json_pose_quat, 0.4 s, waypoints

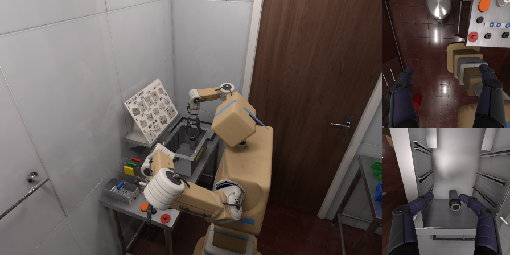R 373 -463 201, 1 -1 -100, 100 -9 1, 50, tips 0 -34 146, 0 33 146. L 323 251 309, 0 0 -100, 0 -100 0, 126, tips 0 75 146, 0 -74 147. Base. Camera -22 862 1173, 25 -80 -55, -95 -30 0
{"right": {"position": [0.373, -0.463, 0.201], "rotation": [0.006, 0.738, 0.675, 0.001], "gripper": 0.050, "thumb": [0.000, -0.034, 0.146], "index": [0.000, 0.033, 0.146]}, "left": {"position": [0.323, 0.251, 0.309], "rotation": [0.000, -1.000, 0.000, 0.002], "gripper": 0.126, "thumb": [0.000, 0.075, 0.146], "index": [0.000, -0.074, 0.147]}, "base": [0.000, 0.000, 0.000]}

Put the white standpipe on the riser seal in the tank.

{"right": {"position": [0.347, -0.440, 0.231], "rotation": [0.000, 0.738, 0.674, 0.000], "thumb": [0.000, -0.033, 0.146]}, "left": {"rotation": [0.000, -1.000, 0.000, 0.001]}}
